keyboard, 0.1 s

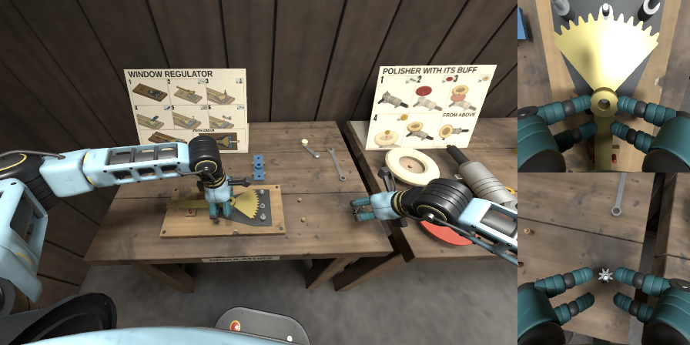R 308 512 291, -12 88 46, 97 0 26, 23, tips 19 -19 109, 19 20 109, -19 20 109, -19 -20 109. L -102 528 306, 7 100 4, 3 4 -100, 24, tips 19 20 108, 19 -20 109, -19 -15 108, -19 16 108. Base. Camera 1369, 0 77 63, 100 0 0

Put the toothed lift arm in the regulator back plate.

L> f3 x14
